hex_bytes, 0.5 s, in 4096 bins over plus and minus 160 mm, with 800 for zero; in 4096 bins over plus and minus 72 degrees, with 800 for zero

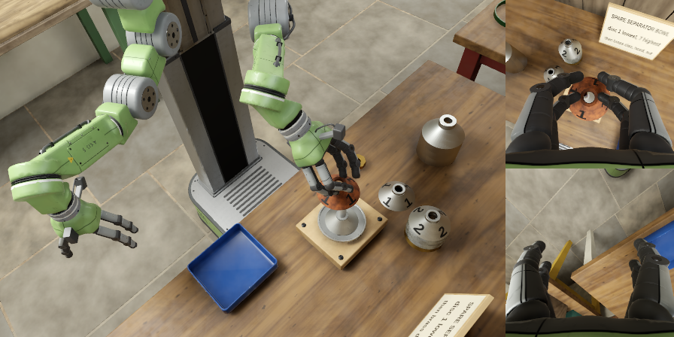R -453 785 387, 0 100 0, 100 0 9, 126, tips 18 -74 147, 18 74 147, -18 74 147, -18 -74 147. L 91 707 449, 56 77 -31, -48 -1 -88, 19, tips 19 19 145, 18 -17 145, -18 -22 146, -18 21 146. Base. Camera 943, -11 81 57, 99 14 0

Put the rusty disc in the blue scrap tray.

8037FD7FF8008008000008008008008008008008008008008008008004AEBEC6DD6F67FF949D9A800800800800800800800800800800800800800800800
